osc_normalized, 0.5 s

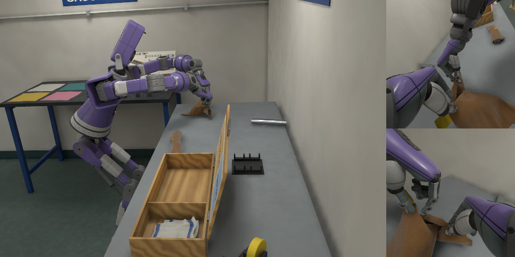R 602 87 938, -9 33 -94, 97 24 0, 0, tips 14 43 126, 16 54 126, 7 45 63, -10 43 56. L 577 164 973, -6 -5 -100, -64 77 0, 5, tips 15 -33 125, 15 -61 125, 6 -44 75, -10 -41 66. Base. Camera 795 -2041 1628, -12 92 -37, 99 11 -6

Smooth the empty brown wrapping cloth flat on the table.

[0.001, -0.060, 0.177, 0.000, 0.000, 0.000, 1.00, 0.000, 0.000, 0.000, 0.000, 0.000, 0.000, 0.000, 0.000, 0.000, 0.000, 0.000, 0.000, 0.000, 0.000, 0.000, 0.000, 0.000, 0.000, 0.91, 0.000, 0.000, 0.000, 0.000, 0.000, 0.000, 0.000, 0.000, 0.000, 0.000, 0.000, 0.000, 0.000, 0.000, 0.000]
